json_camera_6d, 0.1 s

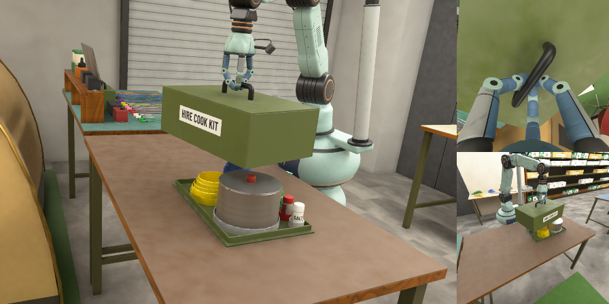R 23 -194 1166, -9 95 30, -77 12 -62, 3, tips 0 -17 145, 4 3 146, -5 3 145. Base. Camera 490, 9 -95 -28
{"arm": {"position": [0.023, -0.194, 1.166], "rotation": [0.628, 0.287, -0.724, -0.773, 0.118, -0.624], "gripper": 0.003, "thumb": [0.000, -0.017, 0.145], "index": [0.004, 0.003, 0.146], "middle": [-0.005, 0.003, 0.145]}, "base": [0.000, 0.000, 0.000]}

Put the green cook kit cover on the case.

{"arm": {"position": [0.037, -0.187, 1.130], "rotation": [0.541, 0.294, -0.788, -0.836, 0.084, -0.542], "gripper": 0.035, "thumb": [0.000, 0.012, 0.127], "index": [-0.030, -0.017, 0.112], "middle": [0.028, -0.016, 0.112]}, "base": [0.000, 0.000, 0.000]}
